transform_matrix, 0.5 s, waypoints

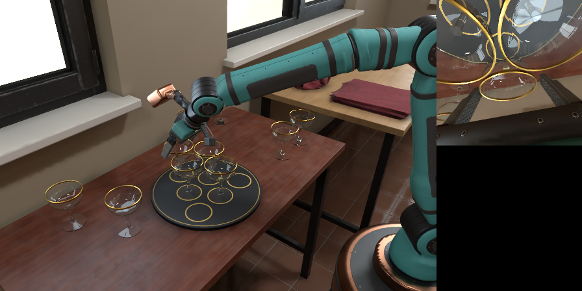R 669 520 883, 51 12 -85, -23 97 0, 106. Camera -98 1020 1428, 65 -56 -52, -66 -75 -1
matrix: -0.828 -0.228 0.513 0.669 -0.193 0.974 0.121 0.520 -0.527 0.001 -0.850 0.883; gripper: 0.106

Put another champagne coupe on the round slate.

matrix: -0.802 -0.359 0.477 0.675 -0.312 0.933 0.179 0.595 -0.509 -0.005 -0.861 0.929; gripper: 0.110
